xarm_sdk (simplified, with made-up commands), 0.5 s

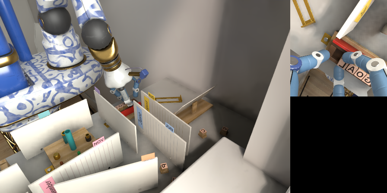R 120 -343 60, 30 -1 -96, -95 2 -30, 21, tips 0 -25 147, 13 8 147, -14 8 147. Base. Camera -192 -813 470, 51 63 -59, 76 -65 -5
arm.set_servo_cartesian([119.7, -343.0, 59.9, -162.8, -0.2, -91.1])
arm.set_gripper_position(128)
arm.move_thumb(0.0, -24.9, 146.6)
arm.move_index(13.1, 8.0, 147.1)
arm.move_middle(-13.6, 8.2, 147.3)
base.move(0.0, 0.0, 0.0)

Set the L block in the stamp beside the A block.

arm.set_servo_cartesian([119.7, -343.6, 59.5, -162.8, -0.2, -91.1])
arm.set_gripper_position(176)
arm.move_thumb(0.0, -30.8, 146.6)
arm.move_index(15.6, 10.2, 147.2)
arm.move_middle(-16.1, 10.4, 147.4)
base.move(-0.2, 0.0, 0.0)
